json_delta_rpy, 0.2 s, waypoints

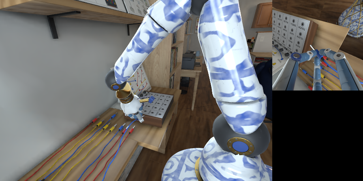R 411 -78 104, -2 -49 -87, 7 87 -49, 11, tips 0 -12 145, 14 6 146, -13 6 146. Base. Camera 120 356 459, 53 -76 -39, -83 -56 -4

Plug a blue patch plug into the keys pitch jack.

{"arm": {"position": {"x": -2.9, "y": -12.5, "z": 18.8}, "rotation": {"roll": 11.0, "pitch": 1.2, "yaw": -9.9}, "grip": 0.00, "thumb": {"thumb_x": 0.0, "thumb_y": 0.2, "thumb_z": -0.1}, "index": {"index_x": -3.6, "index_y": 0.1, "index_z": -1.3}, "middle": {"middle_x": 3.8, "middle_y": -0.5, "middle_z": -1.4}}, "base": {"forward": 0.1, "left": 0.0, "turn_left": 0.0}}
